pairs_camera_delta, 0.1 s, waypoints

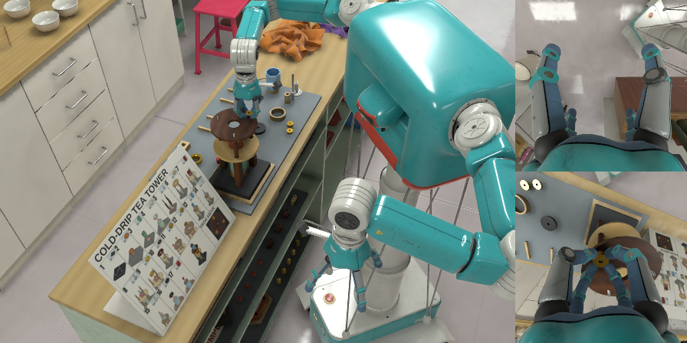R -26 -176 1602, 4 68 73, -79 47 -39, 18, tips 0 -16 122, 16 0 122, 0 15 123, -15 0 122. L 167 200 1040, 5 68 73, -34 -68 65, 126, tips 0 73 123, 73 0 123, 0 -73 123, -73 0 123. Base. Camera 2118, -5 -68 -73

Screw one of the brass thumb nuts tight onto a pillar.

R: position x=-1 y=+0 z=+0 rotation rx=+0.0 ry=+0.1 rz=+0.1 grip=+15 thumb thumb_x=+0 thumb_y=-7 thumb_z=+0 index index_x=+8 index_y=+0 index_z=+0 middle middle_x=+0 middle_y=+9 middle_z=+0 ring ring_x=-8 ring_y=+0 ring_z=+0 | L: position x=+0 y=+0 z=+0 rotation rx=+0.0 ry=-0.1 rz=+0.2 | base forward=+0 left=+0 turn_left=+0.0
